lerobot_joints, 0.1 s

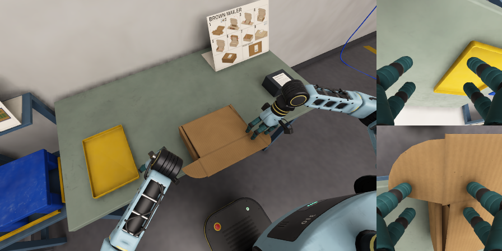R joints 66 58 -65 121 89 -86 -29, 408 -147 918, 1 28 -96, 1 96 28, 65, tips 18 -41 131, 19 40 131, -19 40 131, -19 -40 131. L joints 59 69 -59 127 55 -91 -18, 475 297 923, 43 19 -88, -35 94 4, 64, tips 18 41 131, 19 -39 131, -19 -40 131, -19 40 131. Torso joints 648. Base. Camera 226 251 1561, 46 -20 -87, -44 -90 -3
{"right_j1.pos": 66.3, "right_j2.pos": 57.6, "right_j3.pos": -64.8, "right_j4.pos": 121.1, "right_j5.pos": 89.2, "right_j6.pos": -86.2, "right_j7.pos": -29.0, "right_grip.pos": 58, "right_thumb_x.pos": 18.1, "right_thumb_y.pos": -40.5, "right_thumb_z.pos": 131.0, "right_index_x.pos": 18.6, "right_index_y.pos": 40.4, "right_index_z.pos": 130.8, "right_middle_x.pos": -18.6, "right_middle_y.pos": 39.8, "right_middle_z.pos": 131.3, "right_ring_x.pos": -18.6, "right_ring_y.pos": -39.9, "right_ring_z.pos": 130.9, "left_j1.pos": 58.5, "left_j2.pos": 69.4, "left_j3.pos": -59.5, "left_j4.pos": 127.2, "left_j5.pos": 54.6, "left_j6.pos": -90.8, "left_j7.pos": -17.7, "left_grip.pos": 57, "left_thumb_x.pos": 18.4, "left_thumb_y.pos": 40.6, "left_thumb_z.pos": 130.7, "left_index_x.pos": 18.6, "left_index_y.pos": -39.5, "left_index_z.pos": 131.2, "left_middle_x.pos": -18.6, "left_middle_y.pos": -39.6, "left_middle_z.pos": 130.8, "left_ring_x.pos": -18.6, "left_ring_y.pos": 40.3, "left_ring_z.pos": 130.7, "t1.pos": 648.1, "forward.pos": 0.0, "left.pos": 0.0, "turn_left.pos": 0.0}

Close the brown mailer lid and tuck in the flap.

{"right_j1.pos": 64.5, "right_j2.pos": 57.4, "right_j3.pos": -66.4, "right_j4.pos": 121.2, "right_j5.pos": 86.3, "right_j6.pos": -84.9, "right_j7.pos": -28.9, "right_grip.pos": 57, "right_thumb_x.pos": 18.7, "right_thumb_y.pos": -40.2, "right_thumb_z.pos": 131.2, "right_index_x.pos": 18.6, "right_index_y.pos": 39.9, "right_index_z.pos": 130.9, "right_middle_x.pos": -18.6, "right_middle_y.pos": 40.6, "right_middle_z.pos": 130.5, "right_ring_x.pos": -18.6, "right_ring_y.pos": -39.9, "right_ring_z.pos": 130.9, "left_j1.pos": 59.9, "left_j2.pos": 71.5, "left_j3.pos": -54.4, "left_j4.pos": 121.8, "left_j5.pos": 79.5, "left_j6.pos": -92.0, "left_j7.pos": -32.7, "left_grip.pos": 57, "left_thumb_x.pos": 18.4, "left_thumb_y.pos": 41.0, "left_thumb_z.pos": 130.7, "left_index_x.pos": 18.6, "left_index_y.pos": -39.8, "left_index_z.pos": 131.2, "left_middle_x.pos": -18.6, "left_middle_y.pos": -39.9, "left_middle_z.pos": 130.8, "left_ring_x.pos": -18.6, "left_ring_y.pos": 40.8, "left_ring_z.pos": 130.8, "t1.pos": 648.1, "forward.pos": 0.0, "left.pos": 0.0, "turn_left.pos": 0.0}
